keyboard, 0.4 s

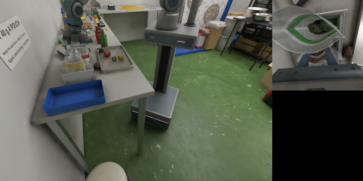R -352 313 688, -24 97 -8, 91 25 32, 44. Base. Camera 1236, 0 66 75, 100 0 0

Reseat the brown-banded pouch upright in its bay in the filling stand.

> a3 f4 s1 z8
